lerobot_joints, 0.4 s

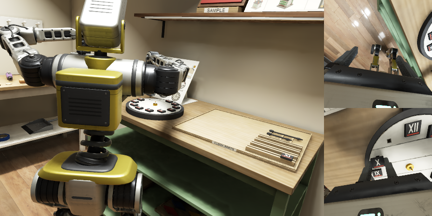R joints 88 16 -76 49 -100 98 75, 593 -151 73, 0 0 -100, -68 -74 0, 35. L joints 114 47 -91 117 -68 97 -109, 360 162 171, 0 0 -100, 0 -100 0, 110. Torso joints 345. Base. Camera -744 -204 388, 96 -2 -29, 1 -100 8
{"right_j1.pos": 87.8, "right_j2.pos": 16.3, "right_j3.pos": -76.2, "right_j4.pos": 49.4, "right_j5.pos": -100.0, "right_j6.pos": 98.4, "right_j7.pos": 74.6, "right_grip.pos": 32, "left_j1.pos": 114.2, "left_j2.pos": 46.9, "left_j3.pos": -91.5, "left_j4.pos": 116.6, "left_j5.pos": -67.8, "left_j6.pos": 96.9, "left_j7.pos": -109.0, "left_grip.pos": 100, "t1.pos": 344.6, "forward.pos": 0.0, "left.pos": 0.0, "turn_left.pos": 0.0}

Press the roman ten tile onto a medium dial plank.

{"right_j1.pos": 86.3, "right_j2.pos": 16.5, "right_j3.pos": -76.7, "right_j4.pos": 49.8, "right_j5.pos": -100.5, "right_j6.pos": 96.9, "right_j7.pos": 75.2, "right_grip.pos": 0, "left_j1.pos": 114.2, "left_j2.pos": 46.9, "left_j3.pos": -91.5, "left_j4.pos": 116.6, "left_j5.pos": -67.8, "left_j6.pos": 96.9, "left_j7.pos": -109.0, "left_grip.pos": 100, "t1.pos": 344.6, "forward.pos": 0.0, "left.pos": 0.0, "turn_left.pos": 0.0}
